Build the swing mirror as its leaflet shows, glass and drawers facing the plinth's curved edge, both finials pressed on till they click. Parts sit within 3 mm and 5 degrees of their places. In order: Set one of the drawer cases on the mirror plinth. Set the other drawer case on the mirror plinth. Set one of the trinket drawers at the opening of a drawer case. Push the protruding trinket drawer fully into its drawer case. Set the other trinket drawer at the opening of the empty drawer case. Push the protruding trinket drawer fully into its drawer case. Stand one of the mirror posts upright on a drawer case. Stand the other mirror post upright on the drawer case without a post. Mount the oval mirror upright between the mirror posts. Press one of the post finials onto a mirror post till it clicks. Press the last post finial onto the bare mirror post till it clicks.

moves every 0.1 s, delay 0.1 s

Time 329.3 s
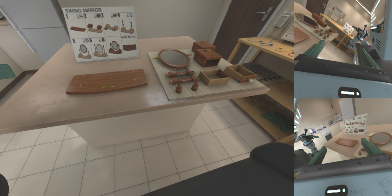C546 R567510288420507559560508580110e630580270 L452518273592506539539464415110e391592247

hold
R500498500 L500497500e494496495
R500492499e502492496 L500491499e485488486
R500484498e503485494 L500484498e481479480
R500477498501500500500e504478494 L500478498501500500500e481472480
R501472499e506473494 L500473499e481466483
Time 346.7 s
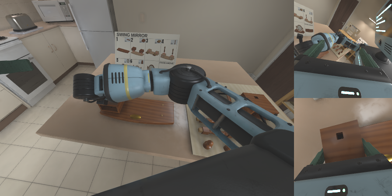C546 R457601346511582557598500481100e528552312 L449521283592506539539464415110e372585234

R500507500
hold
hold
R500501501500500500500
hold
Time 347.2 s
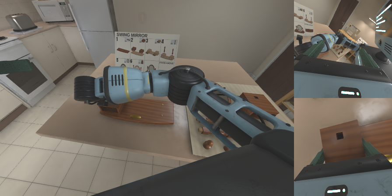C546 R457603346511582557598500481100e527553312 L449521283592506539539464415110e372585234

R500501501500500500510
hold
hold
hold
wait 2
R499482495
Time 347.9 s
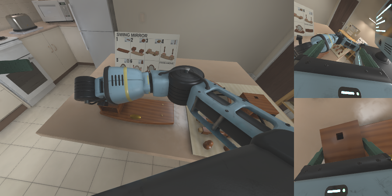C546 R457603346511582557598500481110e527553312 L449521283592506539539464415110e372585234

R499464490
R499454490
R499457492
R499473496
R500491499
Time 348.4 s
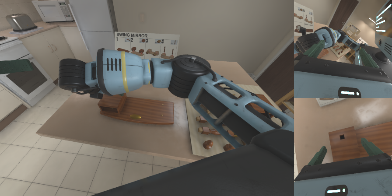C546 R456586342511582557598500481110e527544312 L449521283592506539539464415110e372585234

hold
hold
B499500499
B497500492
B493500478
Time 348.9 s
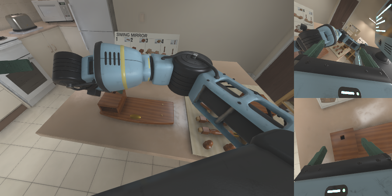C546 R457584342511582556598500481110e527543312 L449521283592506539539464415110e372585234

B488501462
B483501449
B480501439
B478502433
B477502430
